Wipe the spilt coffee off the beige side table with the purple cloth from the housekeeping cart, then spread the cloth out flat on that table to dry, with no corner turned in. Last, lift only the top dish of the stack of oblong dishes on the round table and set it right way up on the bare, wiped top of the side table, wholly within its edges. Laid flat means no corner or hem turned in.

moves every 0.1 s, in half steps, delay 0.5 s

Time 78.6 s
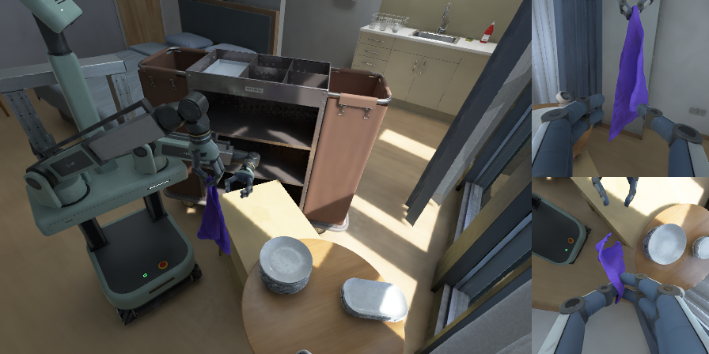C541 R467642406510599497596490475000t500494643i512508644m488507643e439593412 L482691447475496403403500525044t500531646i512470647m488470647e473688504

hold
hold
hold
hold
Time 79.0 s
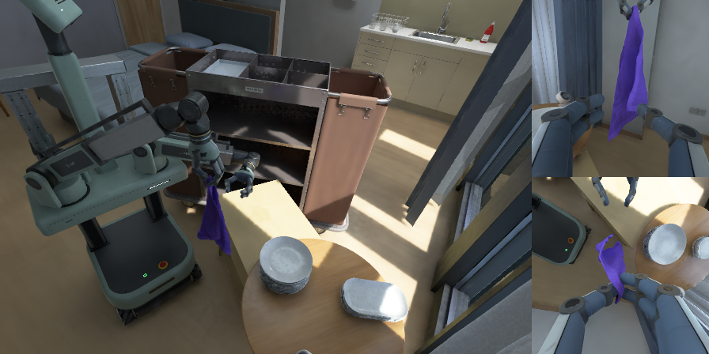C541 R467642406510599497596490475000t500494643i512508644m488507643e439593412 L482691447475496403403500525044t500531646i512470647m488470647e473688504

hold
R499498498500488500500 L488502505500502500500
R499498498498474499500 L479506509500504500500
R499498498496458501500 L470510512
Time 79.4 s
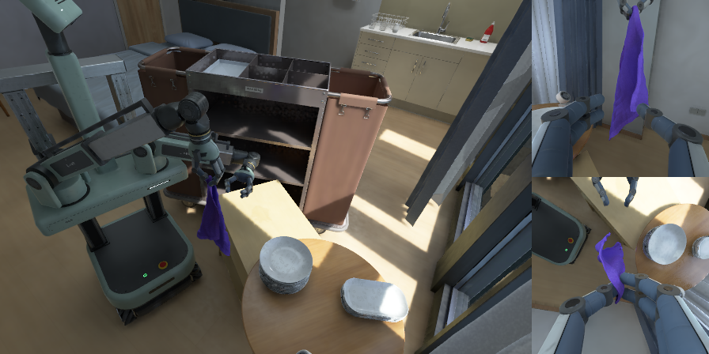C541 R467642406510599497596490475000t500494643i512508644m488507643e439593412 L482691447475496403403500525044t500531646i512470647m488470647e473688504

R500498500494446500500 L467510514500504500500
R500498500493440502500 L467510514500504500500
R500498500493440502500 L467510515500506500500
R498498499496450501500 L469510514
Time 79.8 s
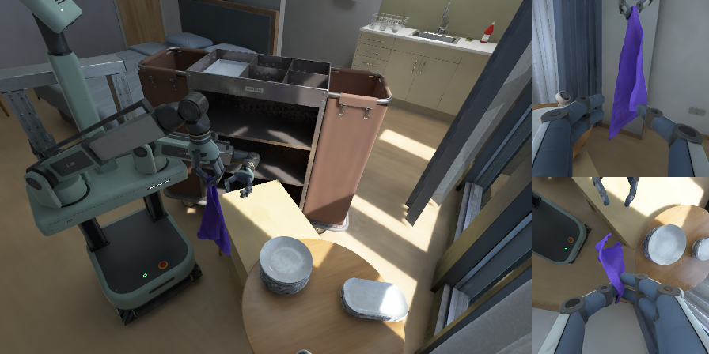C541 R467642406510599498597490478000t500494643i512508644m488507643e439593412 L481691447475496403403500525044t500531646i512470647m488470647e473688504

R498498499498462501500 L469510514500504500500
L479506509
hold
R499498498500498500500 L496500501
